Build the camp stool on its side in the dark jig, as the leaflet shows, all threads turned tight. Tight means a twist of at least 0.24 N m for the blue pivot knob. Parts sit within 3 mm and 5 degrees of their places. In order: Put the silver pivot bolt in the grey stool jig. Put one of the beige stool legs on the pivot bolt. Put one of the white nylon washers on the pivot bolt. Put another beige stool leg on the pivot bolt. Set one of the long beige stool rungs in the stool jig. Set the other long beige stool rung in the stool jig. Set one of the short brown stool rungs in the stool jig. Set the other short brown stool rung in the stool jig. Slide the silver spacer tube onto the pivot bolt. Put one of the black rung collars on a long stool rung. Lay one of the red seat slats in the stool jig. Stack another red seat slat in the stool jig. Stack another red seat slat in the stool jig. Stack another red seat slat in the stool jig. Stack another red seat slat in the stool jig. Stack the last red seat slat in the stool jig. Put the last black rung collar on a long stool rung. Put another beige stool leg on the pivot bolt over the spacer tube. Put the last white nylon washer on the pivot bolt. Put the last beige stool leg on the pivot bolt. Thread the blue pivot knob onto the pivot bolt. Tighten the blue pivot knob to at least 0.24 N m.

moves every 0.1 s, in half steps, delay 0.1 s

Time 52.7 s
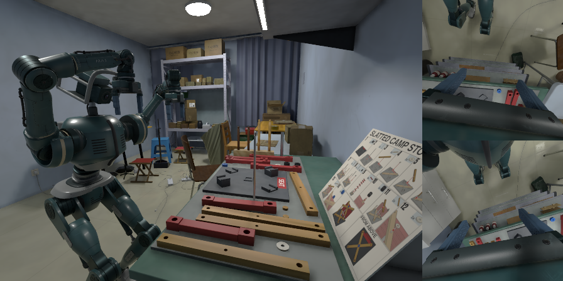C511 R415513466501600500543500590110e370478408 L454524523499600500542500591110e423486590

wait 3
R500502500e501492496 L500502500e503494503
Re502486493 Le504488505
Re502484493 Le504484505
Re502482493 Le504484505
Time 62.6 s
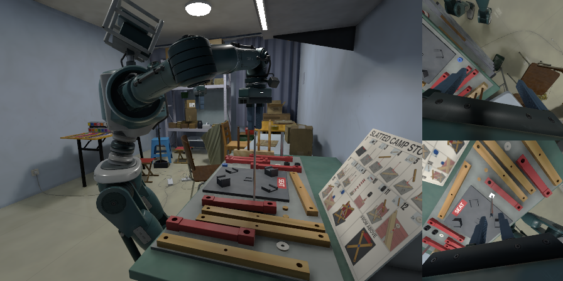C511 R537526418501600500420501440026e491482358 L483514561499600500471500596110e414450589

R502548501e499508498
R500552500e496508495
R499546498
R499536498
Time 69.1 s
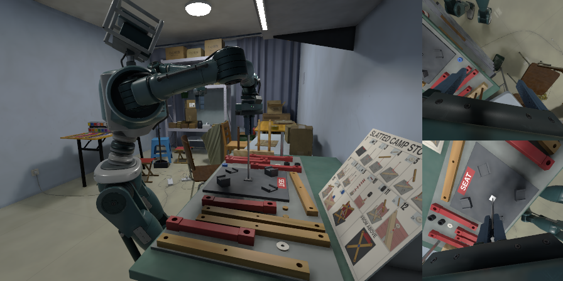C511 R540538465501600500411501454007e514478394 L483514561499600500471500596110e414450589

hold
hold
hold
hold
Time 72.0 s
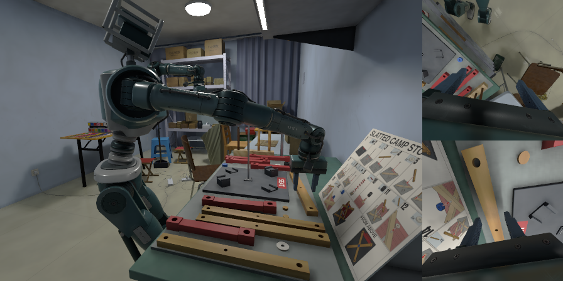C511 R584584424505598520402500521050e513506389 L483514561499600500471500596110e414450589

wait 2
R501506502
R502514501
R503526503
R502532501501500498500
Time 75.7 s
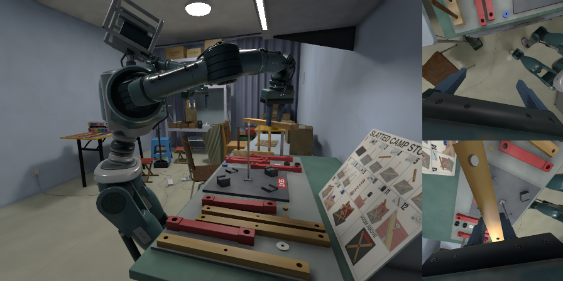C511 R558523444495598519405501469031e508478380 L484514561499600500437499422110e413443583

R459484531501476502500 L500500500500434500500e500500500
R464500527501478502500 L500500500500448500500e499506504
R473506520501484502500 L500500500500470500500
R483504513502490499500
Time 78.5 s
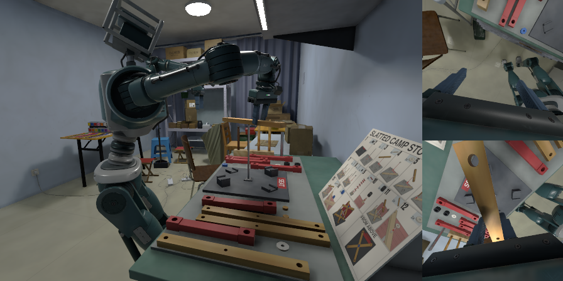C511 R547526453490598518414501449031e509480381 L483514561500600500485500401110e413444584

R499570498e500522492
R499586498e503526497
R500594500
R500596500
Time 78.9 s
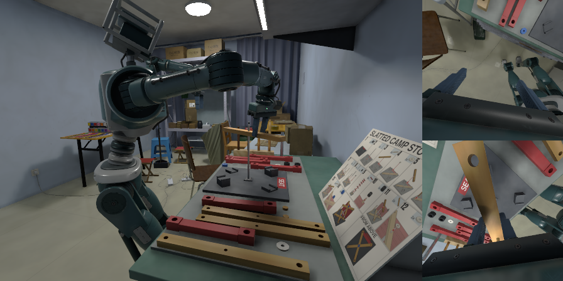C511 R547540453490598518414501449031e510484381 L484514561500600500485500401110e413443584

R498598499
R498596499
R499596498e504532507
R499594498
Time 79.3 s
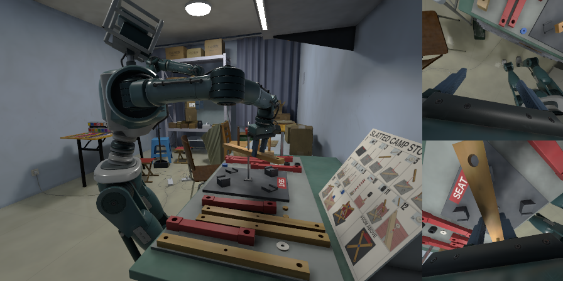C511 R547560453490598519414501449031e511493381 L484514561500600500485500401110e413443584

R500586500
R499578498
R499558498
R499542498
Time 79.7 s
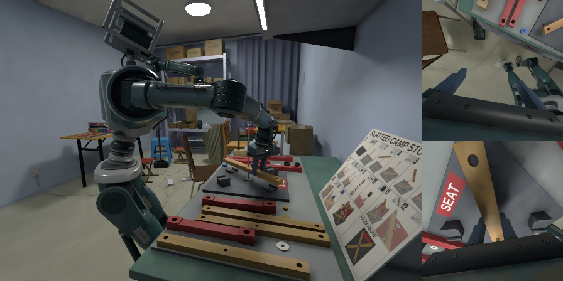C511 R547579453490598519414501449031e512501384 L484514561500600500485500401110e413443584

R500526500
R499518498
hold
R497504497498502501512
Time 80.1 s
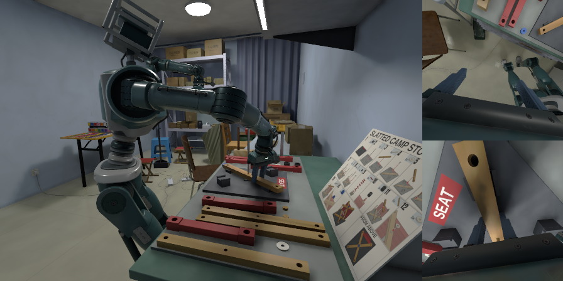C511 R547586453490598519414502448031e512504385 L484514562500600500485500401110e413443584

hold
hold
hold
hold
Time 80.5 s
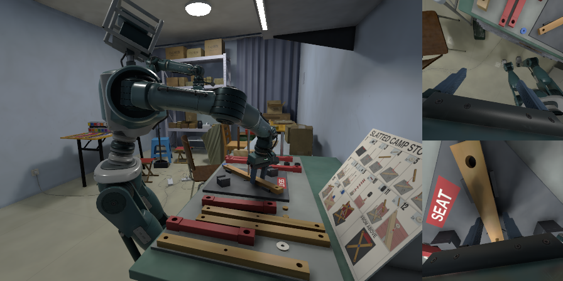C511 R547586453490598518414501449043e512504385 L484514561500600500485500401110e413443584

hold
R500492500
R500482500
R499464498e500478494
R496448495
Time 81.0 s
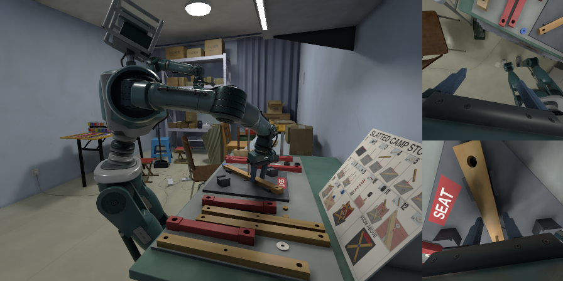C511 R547584453490598519414501449043e512504384 L484514561500600500485500401110e413443584

R486430487
R477418480
R473410470
R468408468e473458456
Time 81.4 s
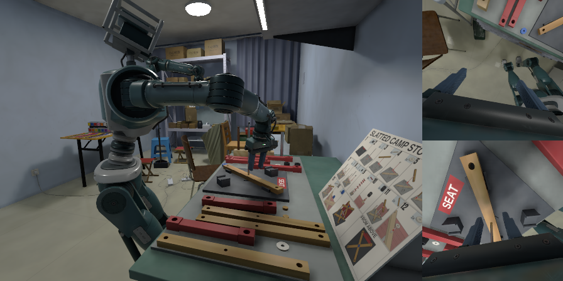C511 R543568449491598519414501449043e509497379 L484514561500600500485500401110e413443584

R465406466498500501500
R465408466
R465408466
R465410466
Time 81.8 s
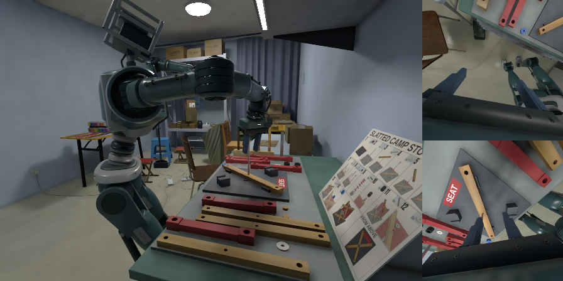C511 R536549442491598518414501450043e503489369 L484514561500600500485500401110e413444584

R465408464499498502500
R467408466e472472475
R467410466e469472474
R470418469
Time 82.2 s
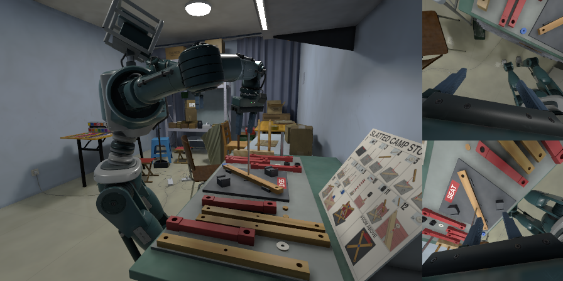C511 R529529435491598517414500449043e496484362 L484514561500600500485500401110e413444584

R474430474
R479444479
R485462486
R491478492
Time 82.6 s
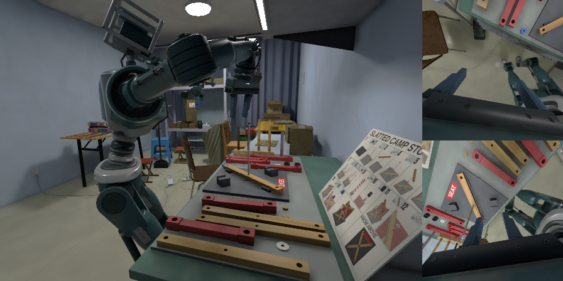C511 R524515429490598517414500449043e491481358 L483514561499600500485500401110e413443584

R497490497498500501500
hold
hold
hold
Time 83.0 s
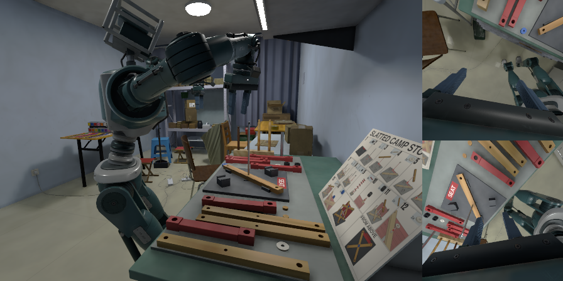C511 R523513428490598516414500449043e491480358 L484514561500600500485500401110e413443584

B500500499
B500500493
B499500481
B499500467
B500500455
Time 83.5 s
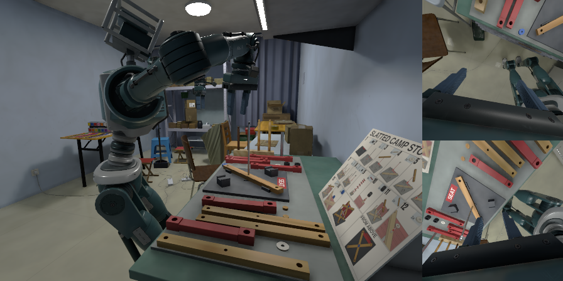C511 R522513425491598516412499452043e488480356 L487514559500600500482499402110e416443584

B500500444
B500500435
B499500428
B499500425
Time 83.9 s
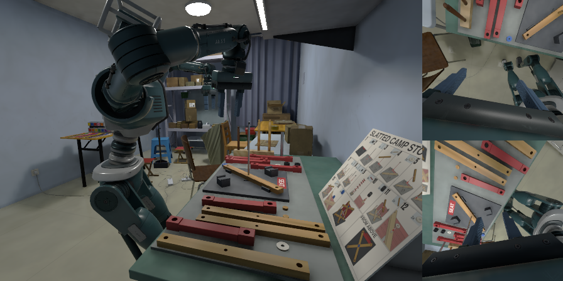C511 R513513406494598518405500468043e469480345 L501514545499600500465500406110e434443582

B499500423
B500500425
B500500428
B500500435
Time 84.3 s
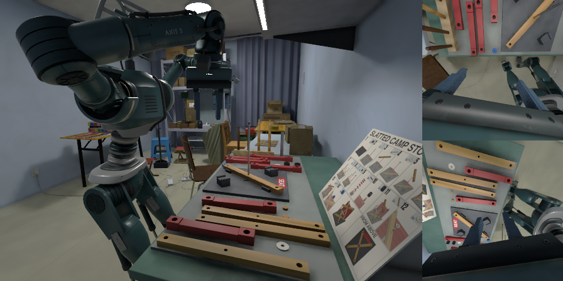C511 R496513385498598519400500490043e440480336 L516514523499600500445500416110e459443574

B499500445
B499500455
B500500468
B500500482
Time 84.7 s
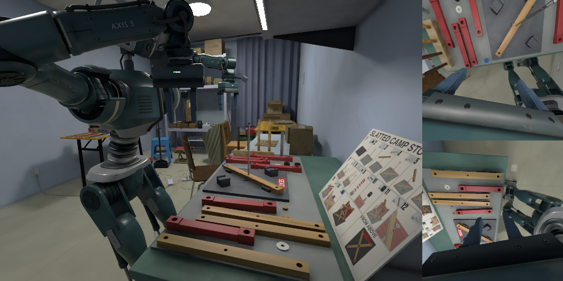C511 R482513373501598519400500506043e417480333 L523514506499600500433500426110e476443565

hold
hold
hold
hold
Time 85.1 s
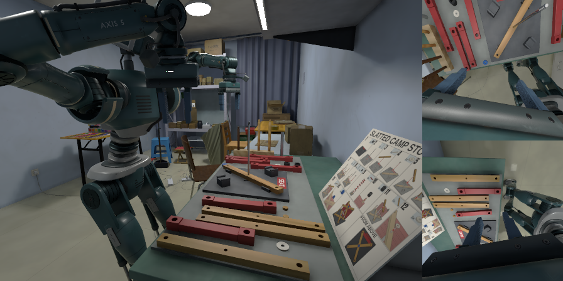C511 R481513372501598519400500508043e413480333 L524514504499600500431500427110e479443563

hold
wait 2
L501498504500498500500
L506496513499496498500
L511494522500492494500
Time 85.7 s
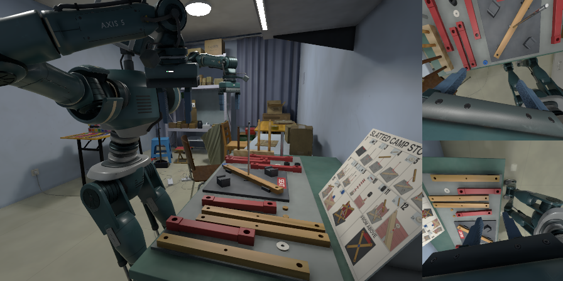C511 R481513372501598519400500508043e413480333 L524514504499600500432500427110e479443563

L514492533500488492500
L517490543499484490500
L521488550499482488500
L521488556499478488500
